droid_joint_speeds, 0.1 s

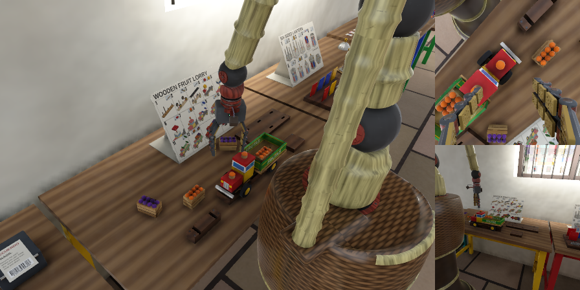R joints -8 6 43 112 -3 18 37, 426 53 201, 1 -2 -100, 44 90 -1, 86. Torso joints 389. Base. Camera -237 570 871, 64 -46 -62, -55 -83 4

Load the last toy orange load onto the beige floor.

[-0.49, 0.29, -0.07, -0.25, 0.17, 0.10, -1.02, 0.35, -0.010, 0.000, 0.000, 0.00]
